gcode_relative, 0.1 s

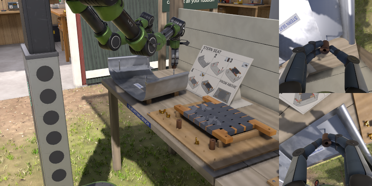R 643 182 961, 0 0 -100, -42 -91 0, 12, tips 0 -15 145, 12 14 146, -12 15 146. L 643 520 962, 0 0 -100, 54 84 0, 14, tips 0 16 144, 12 -14 146, -12 -15 146. Base. Camera -231 -1230 1401, 39 85 -36, 91 -42 -2

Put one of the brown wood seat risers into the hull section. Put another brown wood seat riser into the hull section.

T1 G91 G1 X0.6 Y0.5 Z-2.6 A0.0 B0.0 C0.0 S0.0
T2 G91 G1 X0.0 Y1.1 Z-1.7 A0.0 B0.0 C0.0 S0.0
T2 M100 (thumb) 0.0 1.1 1.1
T2 M100 (index) 0.0 1.4 0.6
T2 M100 (middle) 0.0 1.2 0.5
